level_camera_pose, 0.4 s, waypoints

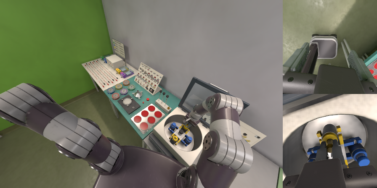R 388 758 349, 0 100 -1, 57 -1 -82, 15. L -425 663 202, -1 100 0, 43 0 90, 94. Base. Camera 1730, 0 73 68, 100 0 0
R597690337500600499557499418015 L394666300499600500543500590094 B500500500

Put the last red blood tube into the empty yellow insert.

R597692337500600499557500418011
